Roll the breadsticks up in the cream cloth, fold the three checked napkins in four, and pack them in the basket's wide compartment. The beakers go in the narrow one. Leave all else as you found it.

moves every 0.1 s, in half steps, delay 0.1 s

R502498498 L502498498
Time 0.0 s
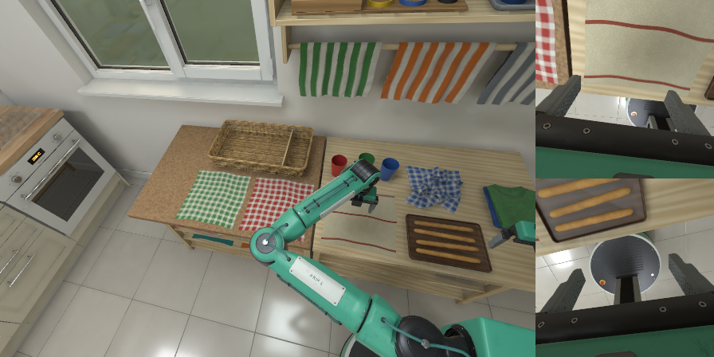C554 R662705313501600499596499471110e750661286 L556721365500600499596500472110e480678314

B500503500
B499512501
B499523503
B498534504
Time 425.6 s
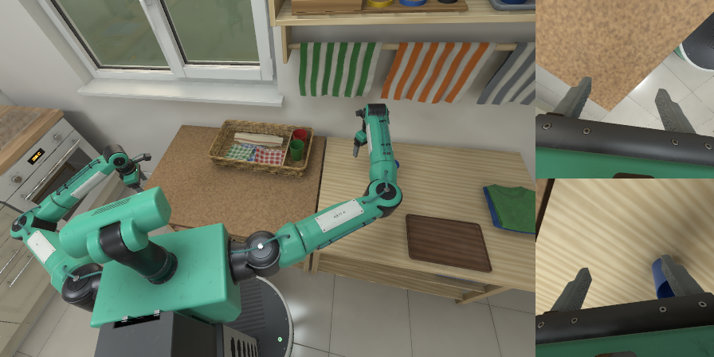C554 R590727438500600500587500549092e569678347 L335721408500600500530500405084e268685346

R584510464e500496498
R577512467e497498505
R562512472
R547512480500502498503
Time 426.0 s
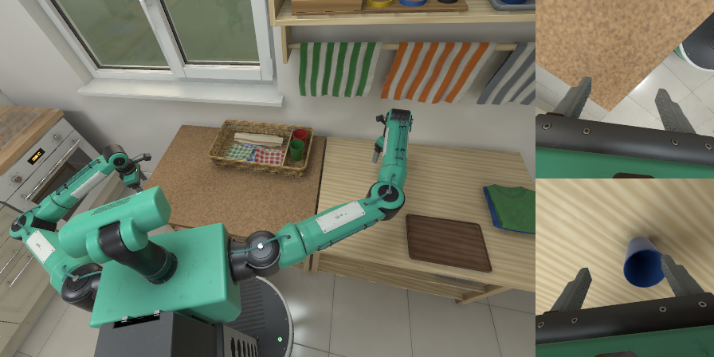C554 R609730431500600500587501549092e569678347 L335721408500600500530500405084e268685346

R532510487
R517506492502500500500
R505502495
hold
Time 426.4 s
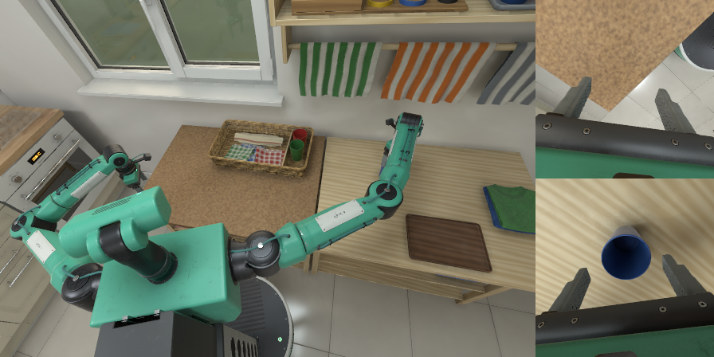C554 R615732429500600500588500548095e569678347 L335721408500600500530500405084e268685346

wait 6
R498496498
hold
hold
R498510498
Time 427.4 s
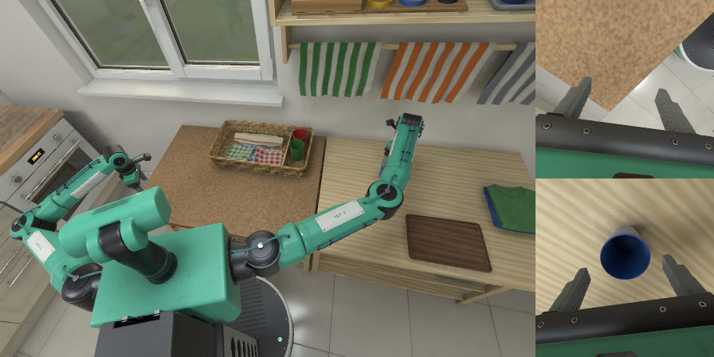C554 R615732429500600500588500548095e569678347 L335721408500600500530500405084e268685346

R498524498500500500497
R500536498
R500540498500500500497
R500536498500500500497
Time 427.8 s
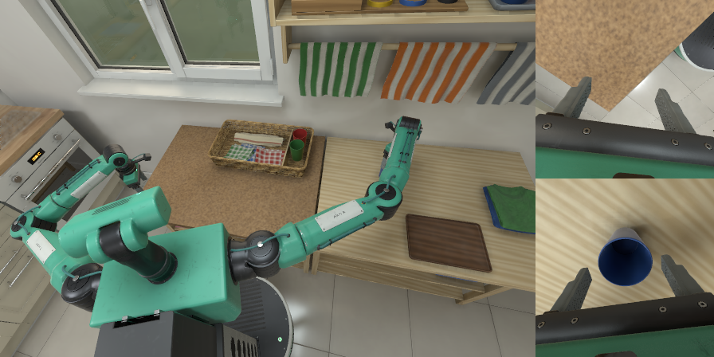C554 R615739429500600500588500548091e568680348 L335721408500600500530500405084e268685346

R500528498500500500497
R500514498500500500497
R498500498502500500497
hold
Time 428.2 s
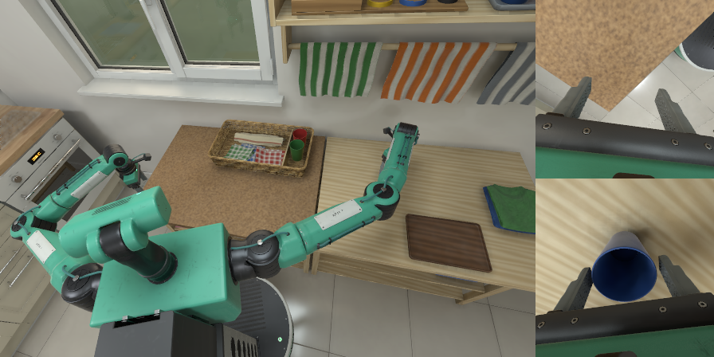C554 R615745429500600500588501548085e568681349 L335721408500600500530500405084e268685346

R499496496500500498497
hold
R498498498500500500497
hold
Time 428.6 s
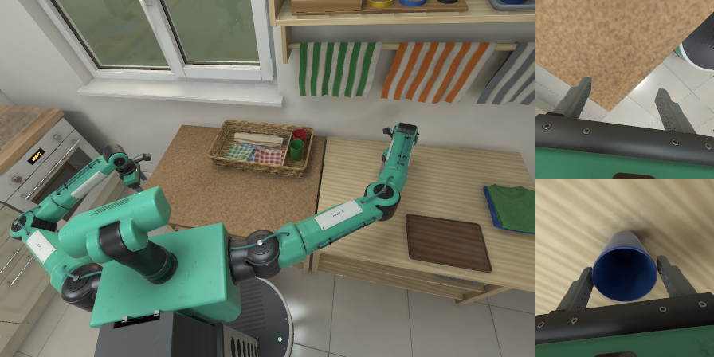C554 R615745429500600500588500548079e568681349 L335721408500600500530500405084e268685346

R500496498500500500497
hold
R498496498500500500497
hold
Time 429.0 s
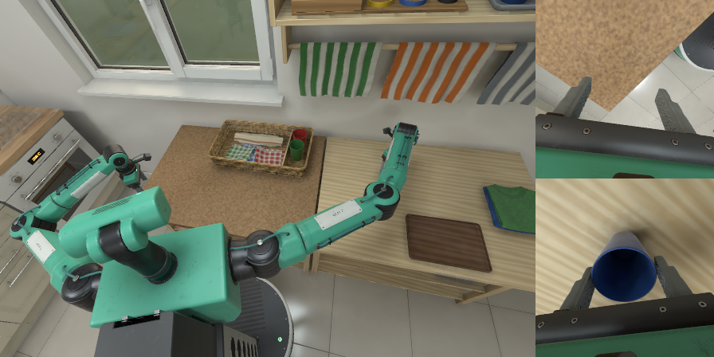C554 R615745429500600500588500548073e568681349 L335721408500600500530500405084e268685346

R497496497500500500497
hold
R500496498502500500497
hold
R497498497500500500497
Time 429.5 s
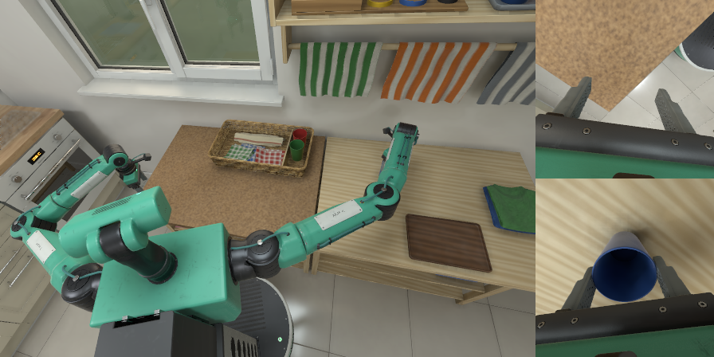C554 R615744429500600500588500548072e568681348 L335721408500600500530500405084e268685346

hold
hold
R500492498
R500486498
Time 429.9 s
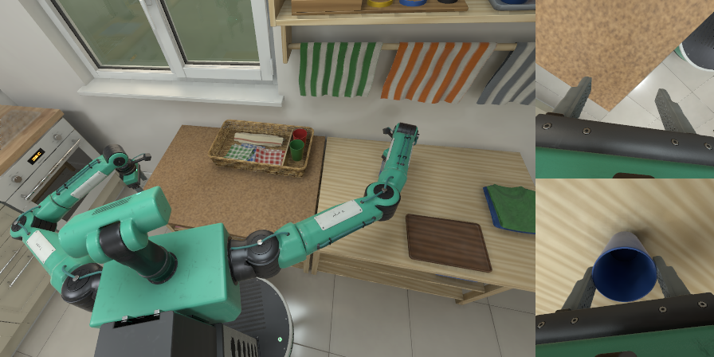C554 R615744429500600500587500548072e568681348 L335721408500600500530500405084e268685346

R498478498
R497470497
R495460497
R494452499
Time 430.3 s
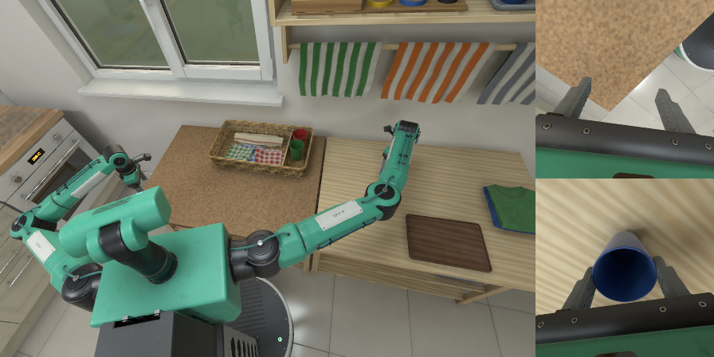C554 R615740429500600500588500548072e568680348 L335721408500600500530500405084e268685346

R492442500
R486434501
R476428503
R462426506
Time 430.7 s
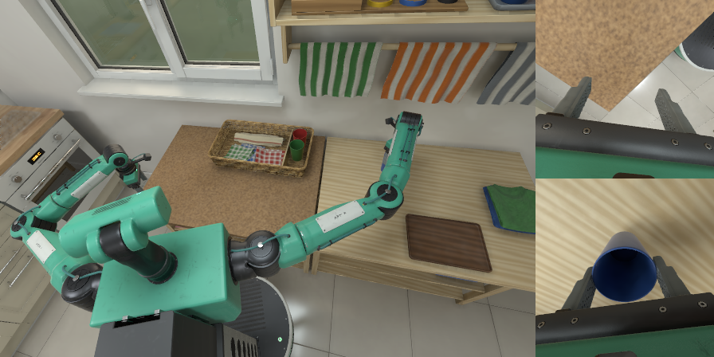C554 R613727429500600500587500548072e569677347 L335721408500600500530500405084e268685346

R442434508
R425448512e500488492
R415468514e501488494
R409484515e502498498
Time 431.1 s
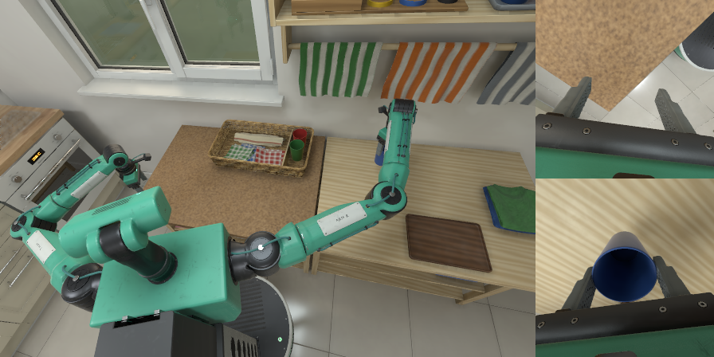C554 R599714432501600500587499548072e570675344 L335721408500600500530500405084e268685346

R407494516e499502504
R407498516
R405498516
R403498517500500502500
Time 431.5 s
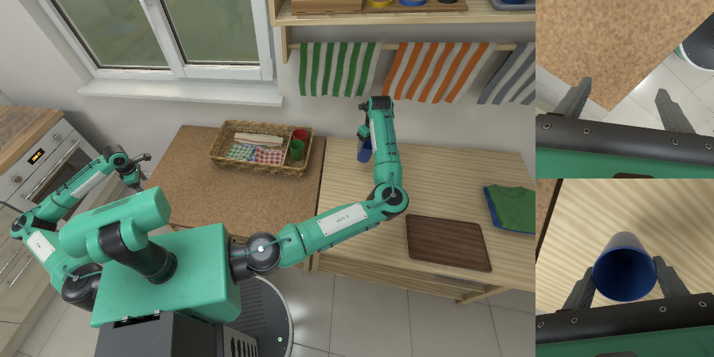C554 R579713436501600500588499548072e570676345 L335721408500600500530500405084e268685346

R403498517
R405498516
R403498515
R403498515
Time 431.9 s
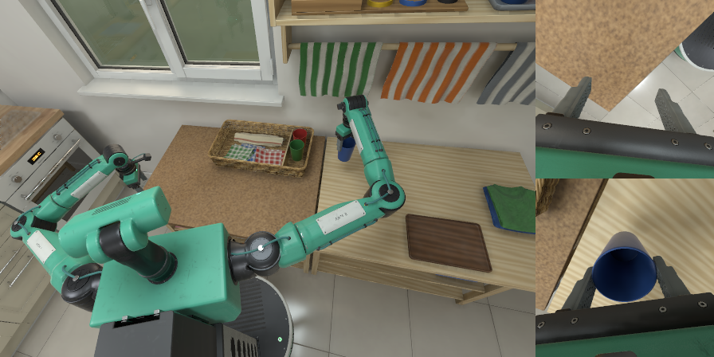C554 R558713440501600500588499548072e568676349 L335721408500600500530500405084e268685346

R405498516e482492539
R403496517e481490537
R405496516e478492541
R405498516
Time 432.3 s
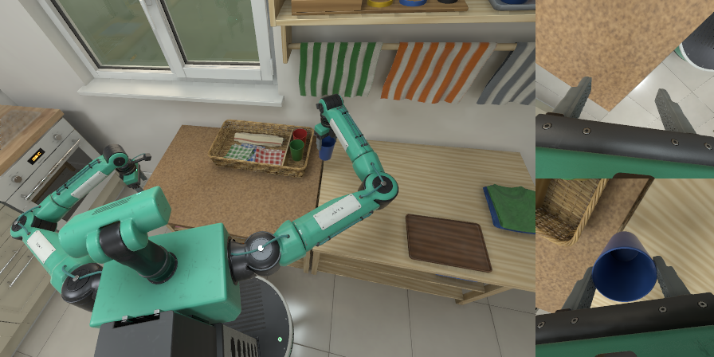C554 R537713444501600500588500548072e564674357 L335721408500600500530500405084e268685346

R407498516
R409500513
R409510513
R415524514
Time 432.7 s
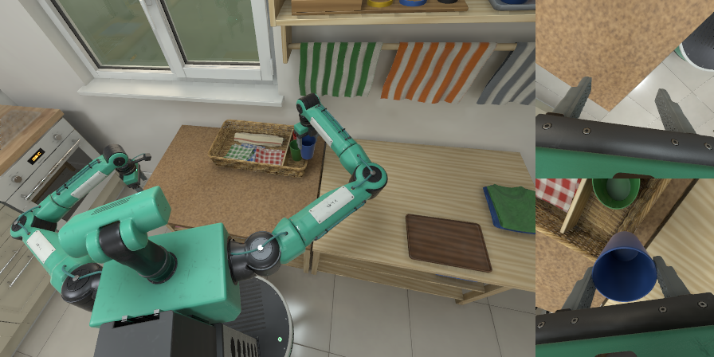C554 R517714447501600500588499548072e558674367 L335721408500600500530500405084e268685346

R441548511e478510531
R470568504e489514515
R489572498e497518505
R497564497
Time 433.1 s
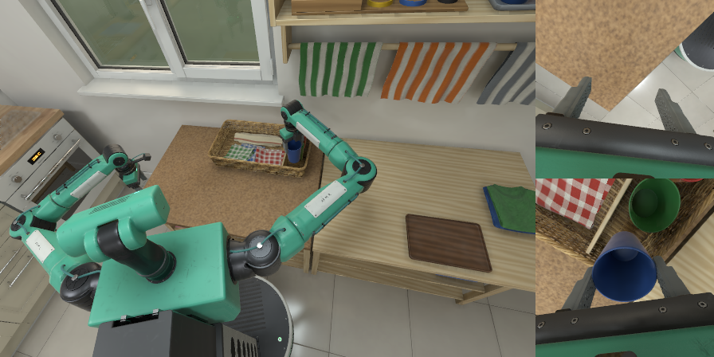C554 R506727450501600500588500548072e555677371 L335721408500600500530500405084e268685346

R500554498
R502546498
R500536498
R500528498
